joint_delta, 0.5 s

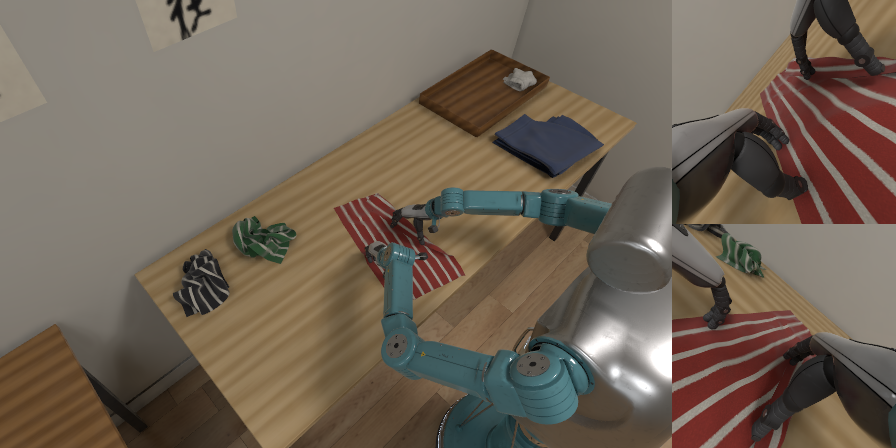R joints 62 17 -66 65 36 -52 44, 634 -84 27, -2 13 -99, 99 13 0, 96, tips 15 -10 123, 22 104 125, 4 104 125. L joints 58 16 -64 71 27 -58 40, 607 72 15, 1 0 -100, -97 24 -1, 56, tips 16 -11 124, 22 -82 125, 5 -83 125. Torso joints 299. Base. Camera 78 685 1223, 48 -40 -78, -66 -75 -2

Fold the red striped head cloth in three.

R487509502498470495524499t500500501i500499500m500500500 L500498499493505501496501t499500501i499500500m499499501 B500500500
